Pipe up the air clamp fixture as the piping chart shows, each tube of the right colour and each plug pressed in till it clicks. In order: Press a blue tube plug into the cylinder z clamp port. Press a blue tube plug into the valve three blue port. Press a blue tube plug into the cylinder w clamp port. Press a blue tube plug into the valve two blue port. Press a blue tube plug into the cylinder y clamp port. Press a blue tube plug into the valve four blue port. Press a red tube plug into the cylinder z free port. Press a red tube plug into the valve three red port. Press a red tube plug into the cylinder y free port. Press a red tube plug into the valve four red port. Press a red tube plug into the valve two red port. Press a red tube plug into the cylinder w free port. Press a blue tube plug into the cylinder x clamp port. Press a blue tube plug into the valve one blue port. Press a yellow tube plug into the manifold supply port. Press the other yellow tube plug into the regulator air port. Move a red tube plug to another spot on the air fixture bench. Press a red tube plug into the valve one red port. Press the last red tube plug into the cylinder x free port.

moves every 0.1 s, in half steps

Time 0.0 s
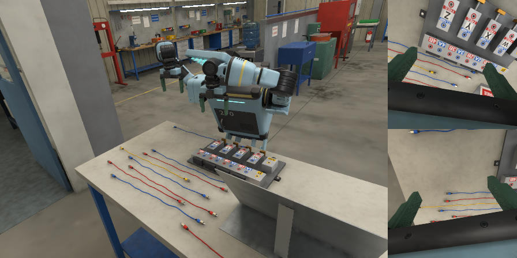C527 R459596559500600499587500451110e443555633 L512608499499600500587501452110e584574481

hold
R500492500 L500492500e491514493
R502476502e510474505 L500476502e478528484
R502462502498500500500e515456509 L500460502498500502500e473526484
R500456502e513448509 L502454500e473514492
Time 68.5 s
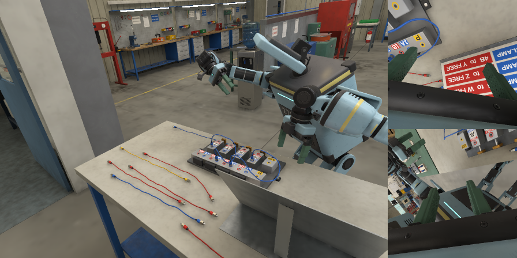C527 R536589518552563441465578553046e536586614 L575623424481598495526500403110e643594382

R530538501480476518500
R524542500480476518500
R520546500480476520500
R516548501480476520500
R514548501480474518500
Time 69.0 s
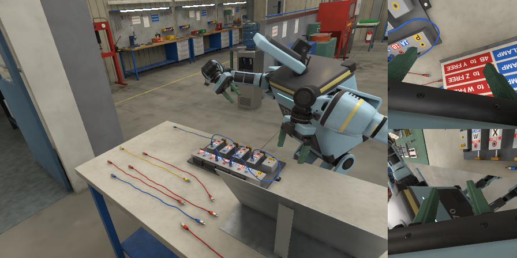C527 R543600518554560441442577526046e536596618 L575623424481598495526500403110e643594382

R510548501480476518500
R508548501480476518500
R508550501480476520500
R508550499480476520500e503530506
R508550499480476518500
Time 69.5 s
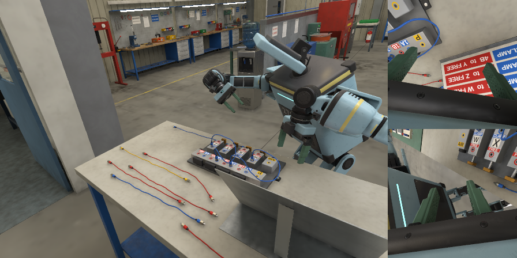C527 R545613518557559442427568496046e536606619 L575623424481598495526500403110e643594382

R506550501480476518500
R504550502480476520500
R506548501480474520500
R506550501481476518500
R506550501480476518500
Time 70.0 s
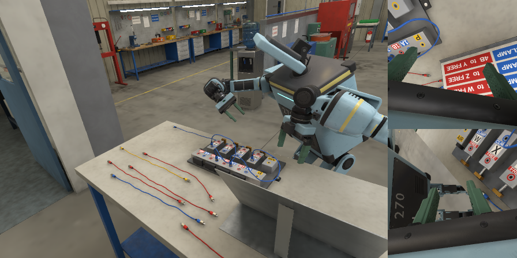C527 R547627518560558445421551467046e537616619 L575623424481598495526500403110e643594382

R504550502480476520500
R504550500480476520500
R504550500480476518500
R504550502480476518500
R504550504480476520500
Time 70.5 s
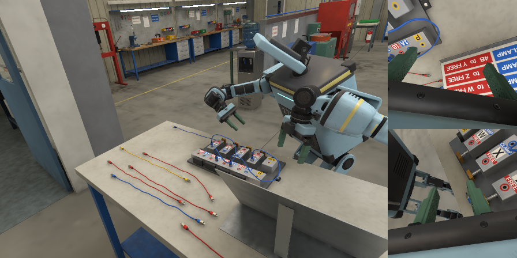C527 R548640518563557447425528441046e539625619 L575623424481598495526500403110e643594382

R504550504480476520500e506522497
R504548502480476520500
R504542502480476520500
R502536502481476518500
R502536502489484511500
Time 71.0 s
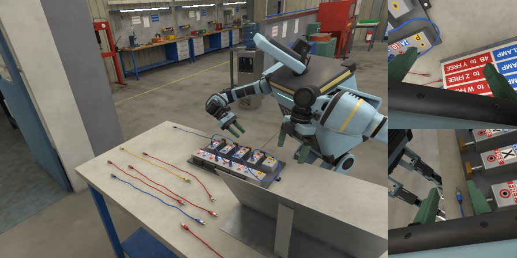C527 R548652519564559450438502422046e541632618 L575623424481598495526500403110e643594382

R502534500
R502522500
R500508500
hold
hold
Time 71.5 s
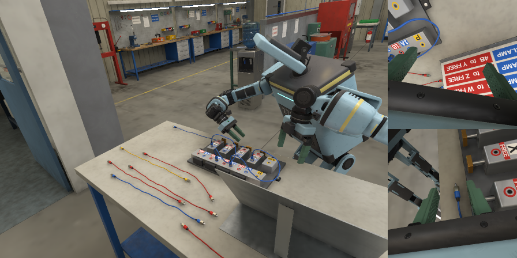C527 R549657519564559451439500420046e541634618 L575623424481598495526500403110e643594382

R506504495500502500476
R513510491
R515514491500502500500
R513516491
R507532493
